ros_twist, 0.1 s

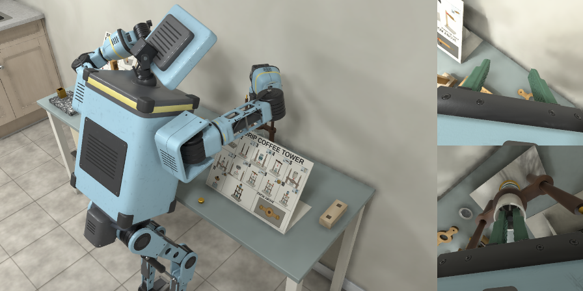R 595 -115 210, 0 -1 -100, -33 -94 1, 11. L 528 468 373, 63 31 -71, 44 -90 0, 68. Base. Camera -627 -1024 1207, 57 55 -61, 68 -74 -3

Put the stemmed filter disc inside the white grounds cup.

right_twist: {linear: {x: 0.000, y: 0.000, z: -0.019}, angular: {x: 0.00, y: 0.00, z: 0.00}}
right_gripper: {position: 0.000}
left_twist: {linear: {x: 0.000, y: 0.000, z: 0.000}, angular: {x: 0.00, y: 0.00, z: 0.00}}
left_gripper: {position: 0.068}
cmd_vel: {linear: {x: 0.000, y: 0.000}, angular: {z: 0.00}}
